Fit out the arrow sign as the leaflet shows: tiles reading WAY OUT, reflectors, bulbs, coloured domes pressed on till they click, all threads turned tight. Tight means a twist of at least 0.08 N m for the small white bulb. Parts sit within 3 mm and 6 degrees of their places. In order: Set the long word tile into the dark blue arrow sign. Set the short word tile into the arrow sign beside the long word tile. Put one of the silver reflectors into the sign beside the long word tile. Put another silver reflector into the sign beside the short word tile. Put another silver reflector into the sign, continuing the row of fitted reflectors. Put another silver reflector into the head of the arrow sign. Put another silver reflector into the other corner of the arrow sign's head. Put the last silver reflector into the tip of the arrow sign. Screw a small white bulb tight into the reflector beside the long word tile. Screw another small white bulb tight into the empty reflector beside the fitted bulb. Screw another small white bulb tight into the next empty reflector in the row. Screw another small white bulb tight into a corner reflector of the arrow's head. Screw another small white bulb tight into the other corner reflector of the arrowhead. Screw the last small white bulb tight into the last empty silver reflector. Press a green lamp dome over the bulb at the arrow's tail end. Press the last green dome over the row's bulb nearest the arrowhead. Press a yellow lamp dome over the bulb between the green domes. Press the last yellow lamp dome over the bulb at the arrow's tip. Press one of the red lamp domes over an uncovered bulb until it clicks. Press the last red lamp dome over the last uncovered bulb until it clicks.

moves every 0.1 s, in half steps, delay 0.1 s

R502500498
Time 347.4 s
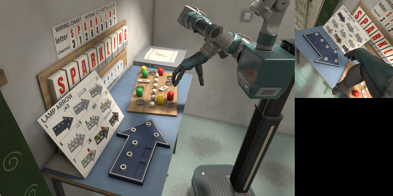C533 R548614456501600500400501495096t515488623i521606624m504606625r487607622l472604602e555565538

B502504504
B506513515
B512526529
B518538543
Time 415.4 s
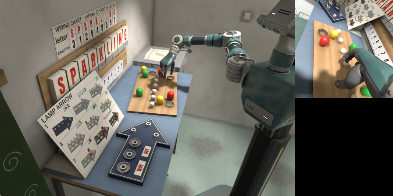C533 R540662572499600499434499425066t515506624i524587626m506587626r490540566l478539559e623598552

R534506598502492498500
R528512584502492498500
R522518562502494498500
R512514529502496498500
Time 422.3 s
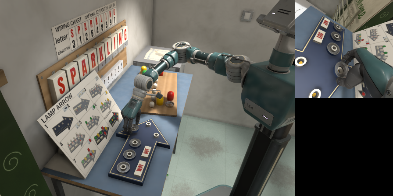C533 R489676454500600500446500416047t514515624i524577626m506576625r490543556l478542551e552610534

R502510498
hold
hold
R502502498
R502498498t502521496i499490498
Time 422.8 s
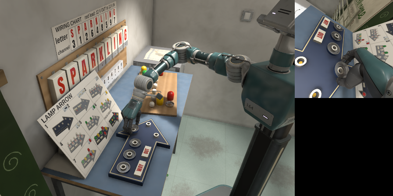C533 R489676454499600500446499416047t514515624i524577626m506576625r490543556l478542551e551610534

R502498500
hold
R504506498
R502512496
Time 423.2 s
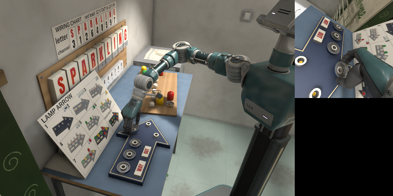C533 R489675454500600500446500416047t515515624i524577625m506576625r490543556l478542551e552610534

R502510496
hold
hold
R502508498
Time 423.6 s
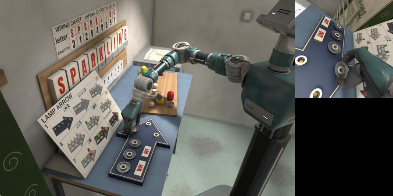C533 R489677454500600500446500416047t515515624i524577625m506576625r490543556l478542551e552610534

R502512498t502516498i499492499m500492498
R502512496t501505500i500497500m500497500
R502508496t500499500i500501500m500501500
R502506496i500501500m500501500
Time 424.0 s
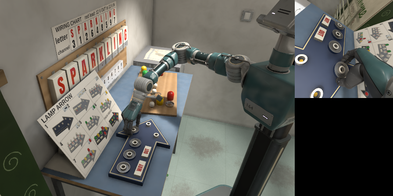C533 R489679454500600500446500416048t515514624i525577625m506577626r490543556l478542551e551610534

Rt500499500i500502500m500502500
Rt500498500i500502500m500502500
R502500498t500495500i500506500m500507500r500499501l500499501
R502488498t500495500i499506500r500500503
R502470498t500497500r500498506l501498505
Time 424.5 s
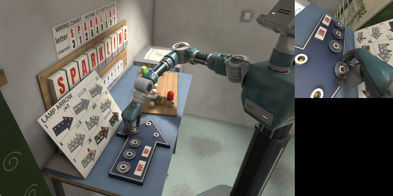C533 R489679454500600500446500416056t515511624i525581625m506581626r490543556l478542551e551611534

R502446496r500499503l501499503
R502426496r500497504l501499505
R504418496t500501500r500498503l500499504
R502416498r500499503l500499504
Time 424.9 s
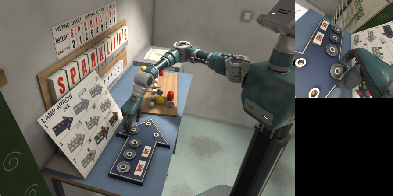C533 R489669454500600500446500416063t515508624i524585625m506585626r490541562l479540555e553608535

R502416498r500500502
R502422496
R502452496r500501501
Rr500501501
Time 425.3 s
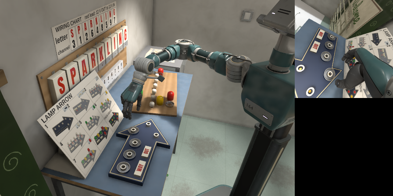C533 R490651454499600500446500416062t515508624i524585625m506585626r490539565l478539559e553606536

hold
hold
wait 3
R500502498
hold
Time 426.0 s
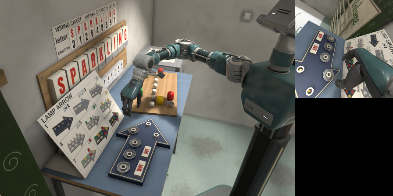C533 R489649454500600500446500416062t515508624i524585625m506585626r490540566l478539559e553605536

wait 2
R502502498
R499504510500506498500
R498510532502514496500
R496516560502524496500
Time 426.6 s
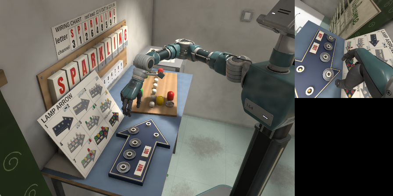C533 R489650455500600500445500417062t515508624i524585625m506585626r490540566l478539559e553605536

R496520584502536496500
R499524608502544494500
R505526629503552492500
R512524645502558494500e591476544
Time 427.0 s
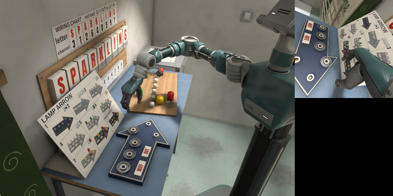C533 R489653473504600501427504432062t515508624i524585625m506585626r490540566l478539559e563602543

R524522656502562496500e600476539
R537518665502566496500e608474533
R549514668504566498500
R559508662504566500500
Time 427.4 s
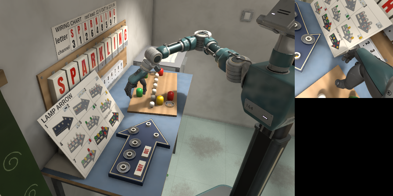C533 R493658506508600499405507471062t515508624i524585625m506585626r490540566l478539559e584597551

R568500655504562502500
R575494641504558502500
R574492625504552504500
R569490607504546504500
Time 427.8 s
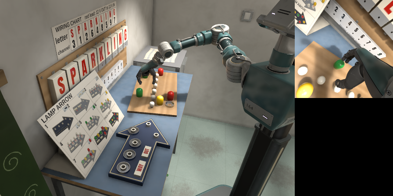C533 R508658539505600498402505516062t515508624i524585625m506585626r490540566l478539559e608589553

R562488586504538504500
R552490564502530504500e543480489
R537492541502522504500
R521496521502512502500
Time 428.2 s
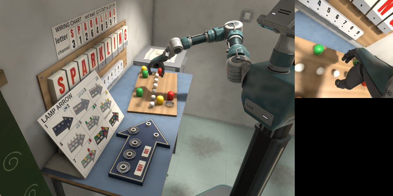C533 R521655558501600499410501544062t515508624i524585625m506585626r490540566l478539559e623583550

hold
hold
hold
hold
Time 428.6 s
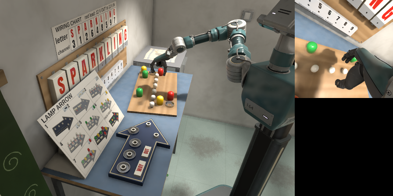C533 R524654562500600500413500549062t515508624i524585625m506585626r490540566l478539559e625582549

hold
hold
R498500494
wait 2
R498498496i500501500
R498484500500504498500t500498500i500502500m500502500
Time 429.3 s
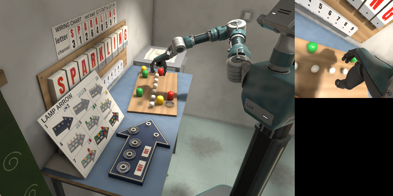C533 R524654561500600500413500549062t515508624i524585625m506585626r490540566l478539559e625582549

R497470508500512498500
R494472536500522500500
R490482565500532500500
R486492589500536500500
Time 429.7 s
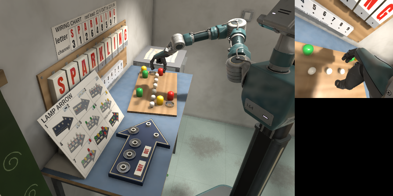C533 R523649565500600500417500556065t515507624i524587625m506587626r490540566l478539559e624581549

R485498599500538498500
R485500603502538498500
R485502605502538500500
R487504605502538500500
